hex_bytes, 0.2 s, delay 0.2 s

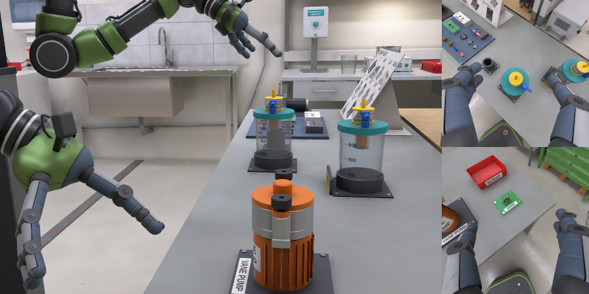R -139 222 457, 53 68 -51, -69 0 -72, 126, tips 0 -75 146, 12 74 147, -12 74 147. L 98 52 1156, 64 68 34, 47 0 -88, 110, tips 0 64 145, 12 -63 147, -12 -63 146. Base. Camera 351, -1 25 97, 100 2 0

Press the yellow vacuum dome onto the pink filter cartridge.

done
